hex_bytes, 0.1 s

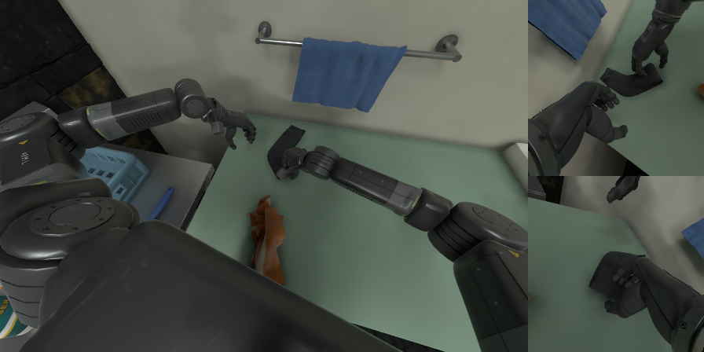R 88 546 388, -3 100 9, -34 -9 94, 44, tips 15 18 125, 21 76 125, 4 76 125, -13 77 122, -27 79 110. L -82 446 437, 0 100 0, -85 0 -52, 46, tips 15 -16 124, 21 -77 125, 4 -77 125, -13 -78 121, -28 -80 109. Base. Head 26 54. Camera 577, -1 83 55, 100 1 0

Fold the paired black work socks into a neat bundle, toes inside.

8037F98338008008008C7800800800800800800800800800800800800800800800800800800800800800857800800800800800800800800800800800800800800800800800800800800
